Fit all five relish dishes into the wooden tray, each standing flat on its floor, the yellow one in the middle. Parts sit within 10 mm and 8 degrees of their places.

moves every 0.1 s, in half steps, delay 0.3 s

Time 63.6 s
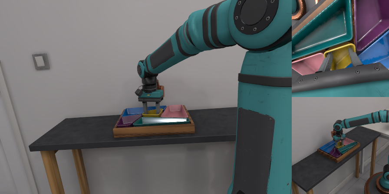C515 R501580449500600501408500539050

hold
R501500497500500500490
hold
hold
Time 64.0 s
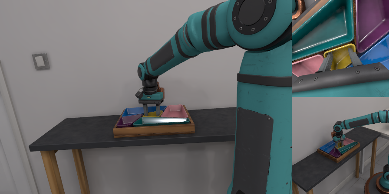C515 R501582450500600501408500539050

hold
R501496497
R501488497
R501472497
R501442497
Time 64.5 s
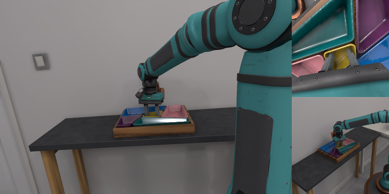C515 R501582449500600501408500539040

R503410492
R510388478
R517380463500500500540
R522392449
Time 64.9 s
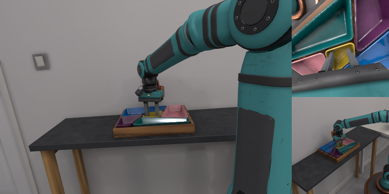C515 R501578449500600501408500539040

R522410445
R517444458
R511472474
R506492489
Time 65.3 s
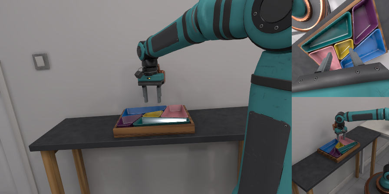C515 R504557444500600501408500539065

hold
hold
hold
hold
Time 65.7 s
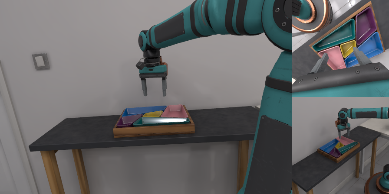C515 R506550438500600501408500539080

hold
hold
hold
hold
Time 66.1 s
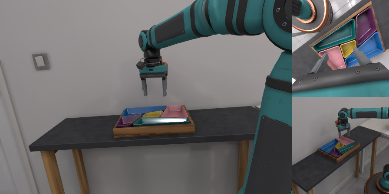C515 R506550438500600500408500539080

hold
hold
hold
hold
